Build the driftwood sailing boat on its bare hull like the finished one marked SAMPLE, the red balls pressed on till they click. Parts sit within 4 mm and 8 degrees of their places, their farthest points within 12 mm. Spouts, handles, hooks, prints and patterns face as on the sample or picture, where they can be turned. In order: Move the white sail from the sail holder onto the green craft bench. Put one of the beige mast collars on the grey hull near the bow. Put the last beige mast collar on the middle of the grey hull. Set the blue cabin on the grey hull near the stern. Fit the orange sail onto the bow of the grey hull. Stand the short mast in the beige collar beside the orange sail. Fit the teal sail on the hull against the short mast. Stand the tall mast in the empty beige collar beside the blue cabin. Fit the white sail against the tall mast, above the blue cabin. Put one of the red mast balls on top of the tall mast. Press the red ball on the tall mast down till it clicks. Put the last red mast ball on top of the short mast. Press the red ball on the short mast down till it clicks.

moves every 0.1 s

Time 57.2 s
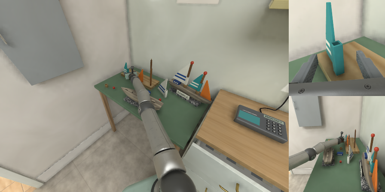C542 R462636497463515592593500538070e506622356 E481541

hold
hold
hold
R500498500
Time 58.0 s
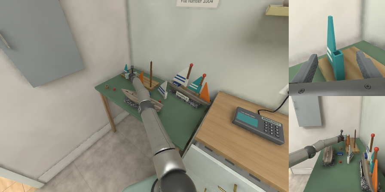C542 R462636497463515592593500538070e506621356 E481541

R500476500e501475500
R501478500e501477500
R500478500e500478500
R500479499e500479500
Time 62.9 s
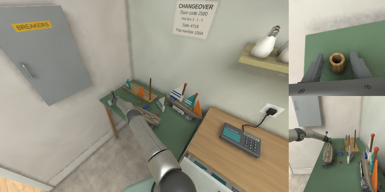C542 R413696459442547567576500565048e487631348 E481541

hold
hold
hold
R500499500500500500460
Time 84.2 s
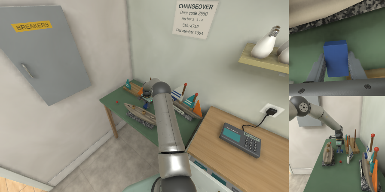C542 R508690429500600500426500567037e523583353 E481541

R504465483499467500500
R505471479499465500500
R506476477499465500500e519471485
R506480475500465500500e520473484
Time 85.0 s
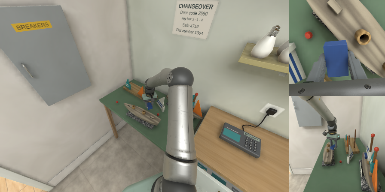C542 R513670407500600500406500465037e538558338 E481541

R509494466500466500500
R509498464499468500500
R508503466499471500500
R506510475500479500500
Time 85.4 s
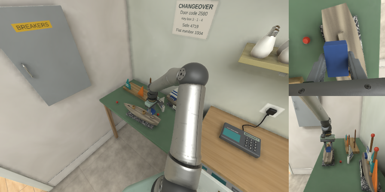C542 R517669392500600500434500425037e545550330 E481541

R504515485500487500500
R501514493499494500500
R501510499
R500505501
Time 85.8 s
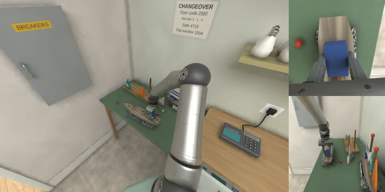C542 R518675387500600500444500417037e546551331 E481541

R500502500
hold
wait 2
R500501500
R500503501
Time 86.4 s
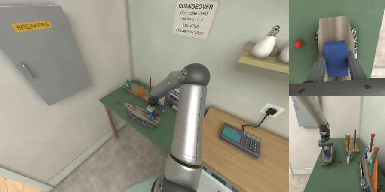C542 R518675387500600500444500417037e546552331 E481541

R500504501
R500505500
R500505500
R500505500
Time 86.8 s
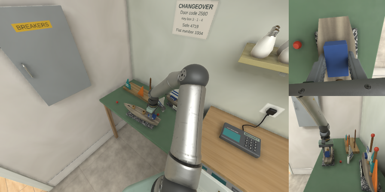C542 R518678388500600500444500417037e546553333 E481541

R500504500
R500504500
R500505500e503503503
R500505500
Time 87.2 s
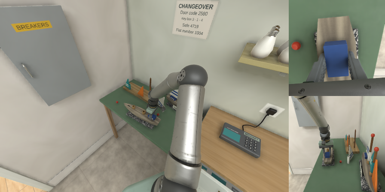C542 R518680388500600500444500417037e546554334 E481541

R500505500
R500505500
R500505499
R500500500
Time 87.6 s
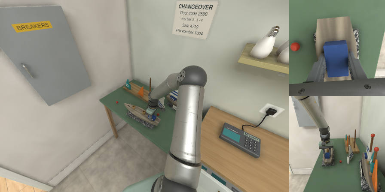C541 R518681388500600500444500417037e546555335 E481541

hold
hold
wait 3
R500500500500500500523
hold
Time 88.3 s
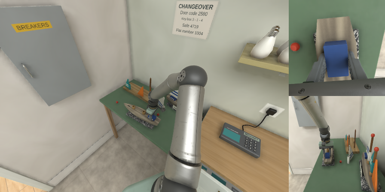C542 R518681387500600500444500417041e547555334 E481541

hold
hold
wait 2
R500494500
R500487501
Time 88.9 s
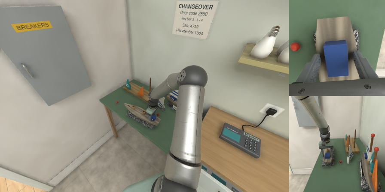C542 R518680387500600500444500417060e547554334 E481541

R499476502501500501500
R498467506502501502500
R496461515503502504500
R492460527504502506500
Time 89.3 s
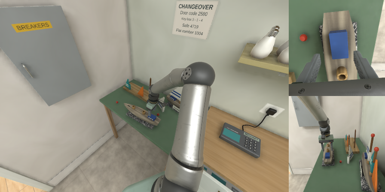C541 R517666391497600503443501418060e548548328 E481541

R490465536504502507500
R488472542505503508500
R487478546506503509500
R486482548507503509500
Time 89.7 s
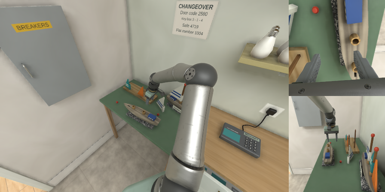C542 R512653409485598511439500421060e551551330 E481541

R486485550508503509500e505521518
R485488551508503509500e503525520
R487491551508504509500e499526521
R486493552508504509500e496530523
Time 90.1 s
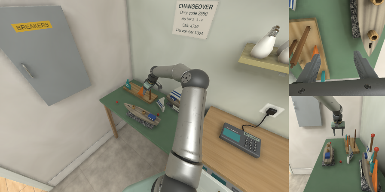C542 R506647432473593523435500424060e551562338 E481541

R486496552507503508500
R486500552507503507500
R485504549507503507500
R487509545506503506500
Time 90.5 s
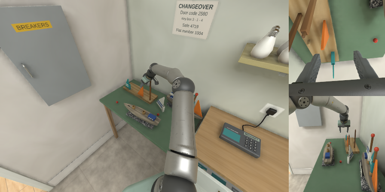C542 R500646454464587533432499427060e546578349 E481541

R491515536505502504500
R493518524504501503500
R496515513
R498511505
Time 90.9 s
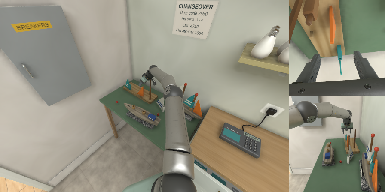C542 R497653466460583538431500428060e539593355 E481541

R499506501501501500500
hold
R501500500
hold
hold
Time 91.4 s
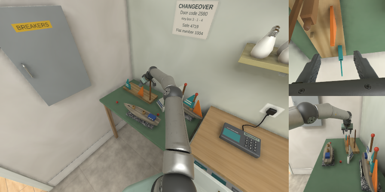C542 R497655466460583539430500429060e539593355 E481541

R500505501500499500466
R500511503500498500500
R499518505500497501500
R500522506500497501500
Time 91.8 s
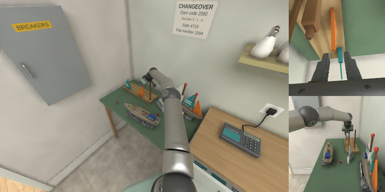C542 R497659467459583538432500427026e538599357 E481541

R500521504
R499517501
R501511500
R501508501
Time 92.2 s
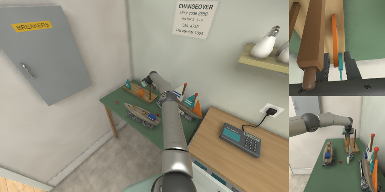C542 R497667468458583537433500426026e536605358 E481541

hold
hold
hold
hold
R500500500500500499474
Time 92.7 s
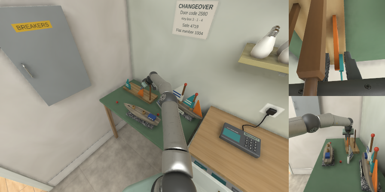C542 R497667469458583538433500426026e536606358 E481541

hold
R500500500500500500500
hold
hold
hold
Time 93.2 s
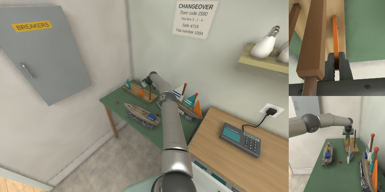C542 R497667469459583538433500426007e536606358 E481541

R500494500
R500487500
R500479500
R499475499499501501500
